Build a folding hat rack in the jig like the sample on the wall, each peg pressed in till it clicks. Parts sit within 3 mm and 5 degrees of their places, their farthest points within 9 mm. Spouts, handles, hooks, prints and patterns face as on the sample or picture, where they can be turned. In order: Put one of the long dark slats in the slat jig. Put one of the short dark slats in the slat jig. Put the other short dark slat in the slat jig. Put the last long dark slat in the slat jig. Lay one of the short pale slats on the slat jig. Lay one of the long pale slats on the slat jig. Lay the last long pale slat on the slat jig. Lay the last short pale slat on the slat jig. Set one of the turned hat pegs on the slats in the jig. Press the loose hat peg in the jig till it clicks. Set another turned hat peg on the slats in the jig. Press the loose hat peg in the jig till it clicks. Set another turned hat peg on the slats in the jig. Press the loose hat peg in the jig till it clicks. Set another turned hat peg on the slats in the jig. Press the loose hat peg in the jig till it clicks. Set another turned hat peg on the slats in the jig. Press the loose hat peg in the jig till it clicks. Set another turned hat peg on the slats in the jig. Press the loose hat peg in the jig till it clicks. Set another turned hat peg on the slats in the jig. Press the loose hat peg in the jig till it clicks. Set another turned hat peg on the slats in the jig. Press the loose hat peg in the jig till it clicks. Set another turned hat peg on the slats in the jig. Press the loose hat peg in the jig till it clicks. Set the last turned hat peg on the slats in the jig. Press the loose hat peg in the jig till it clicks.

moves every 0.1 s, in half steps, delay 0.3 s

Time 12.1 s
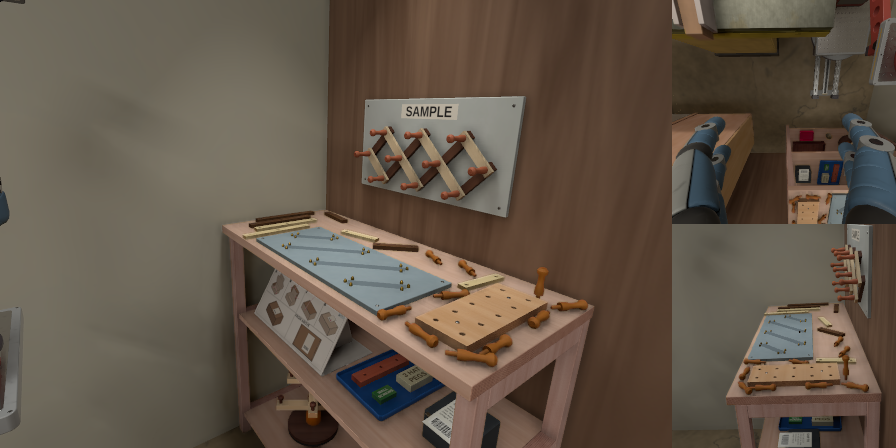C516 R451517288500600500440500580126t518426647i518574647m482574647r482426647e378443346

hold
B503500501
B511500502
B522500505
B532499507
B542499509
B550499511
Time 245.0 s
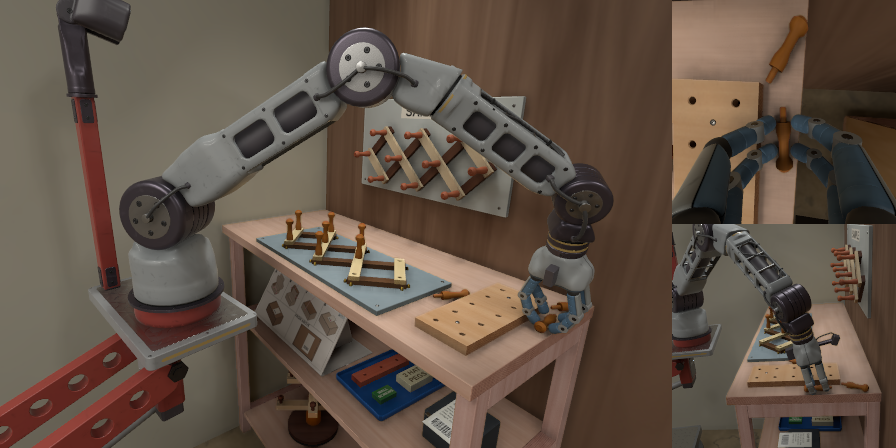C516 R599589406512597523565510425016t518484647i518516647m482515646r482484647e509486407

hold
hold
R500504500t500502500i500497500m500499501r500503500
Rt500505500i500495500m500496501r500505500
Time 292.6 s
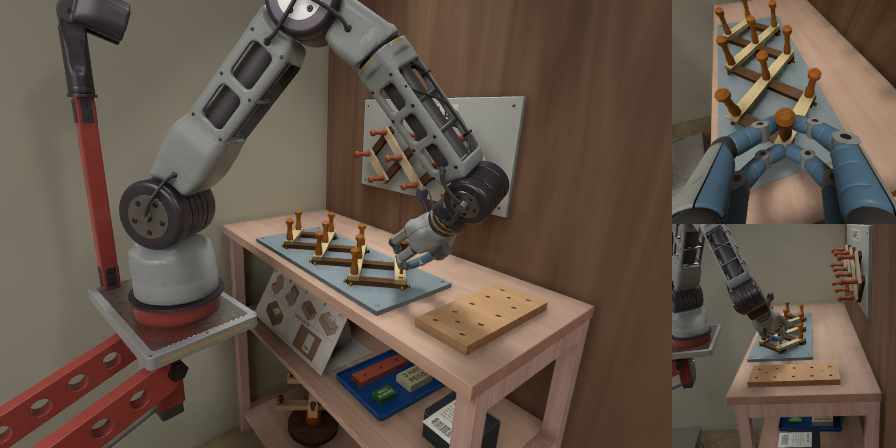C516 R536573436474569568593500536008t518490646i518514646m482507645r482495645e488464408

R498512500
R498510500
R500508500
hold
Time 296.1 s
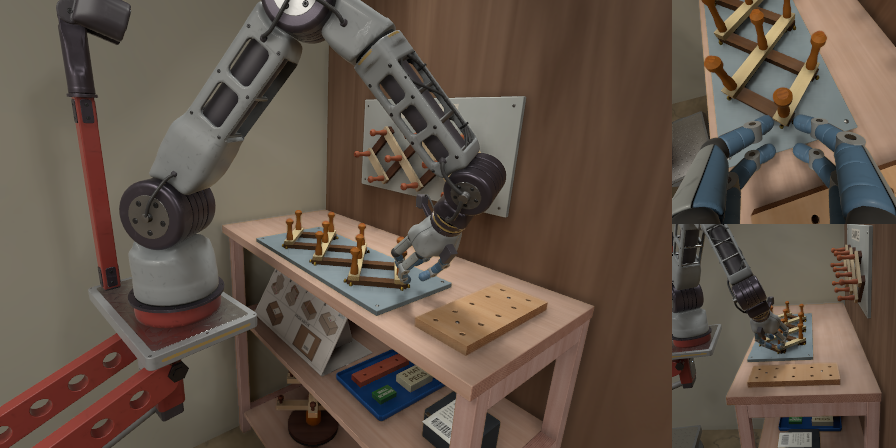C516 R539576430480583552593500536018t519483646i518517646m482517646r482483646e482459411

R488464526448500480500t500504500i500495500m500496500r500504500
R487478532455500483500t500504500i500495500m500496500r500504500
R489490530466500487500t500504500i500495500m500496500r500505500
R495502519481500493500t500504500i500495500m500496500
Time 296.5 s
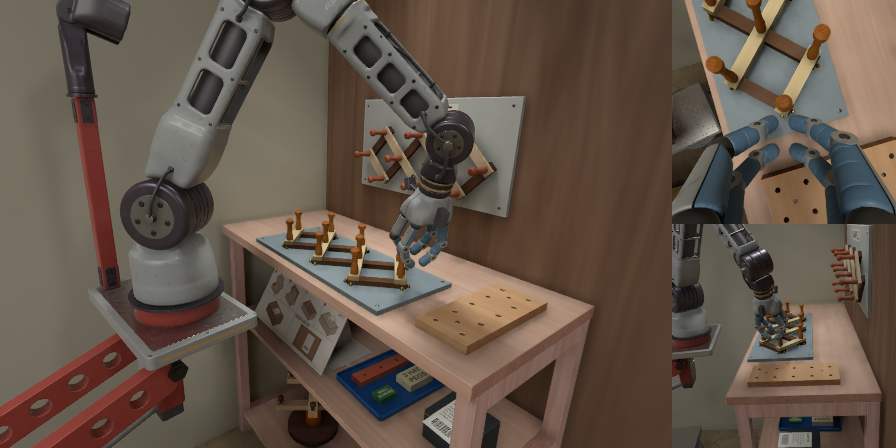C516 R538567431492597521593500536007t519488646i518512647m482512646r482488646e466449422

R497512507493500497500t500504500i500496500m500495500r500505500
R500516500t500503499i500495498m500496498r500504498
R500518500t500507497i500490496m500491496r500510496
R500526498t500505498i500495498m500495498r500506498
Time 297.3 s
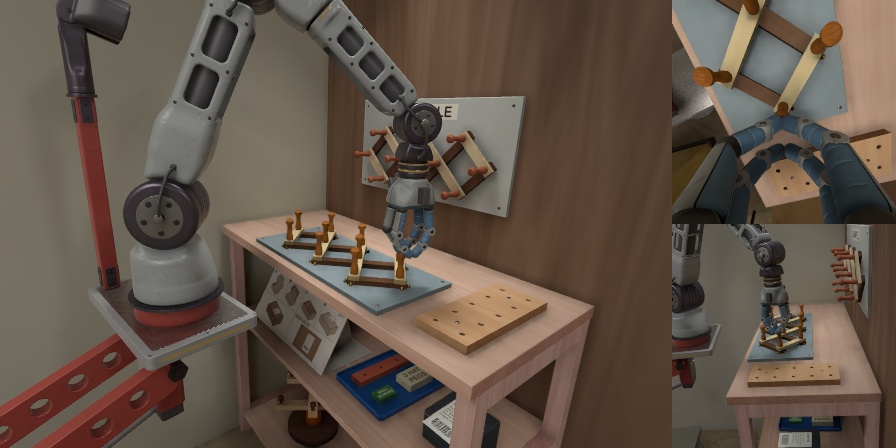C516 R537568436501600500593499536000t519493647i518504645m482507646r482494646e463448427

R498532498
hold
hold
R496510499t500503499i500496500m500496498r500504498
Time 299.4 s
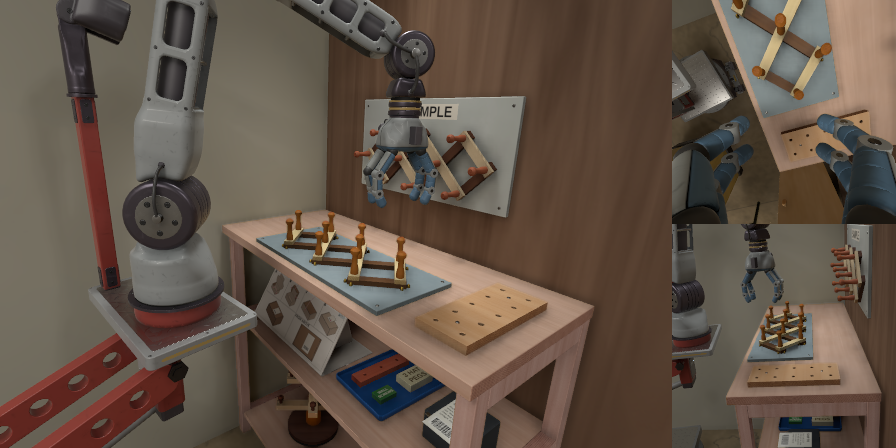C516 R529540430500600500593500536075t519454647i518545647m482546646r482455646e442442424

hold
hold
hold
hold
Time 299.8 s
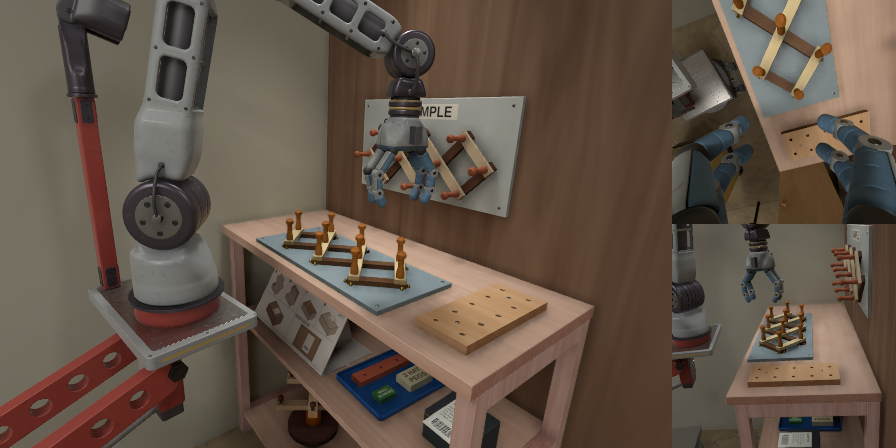C516 R529540430500600500593500536075t519454647i518545647m482546646r482455646e442442423

hold
hold
hold
hold
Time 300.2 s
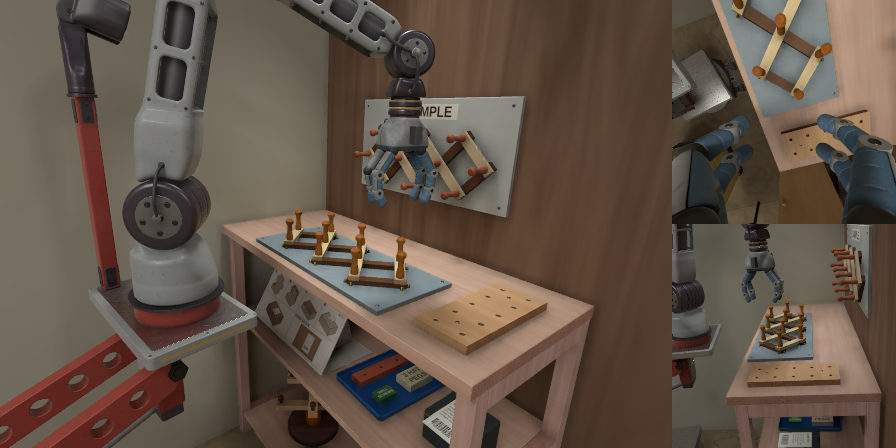C516 R529540430500600500593500536075t519454647i518545647m482546646r482455646e442442424

done
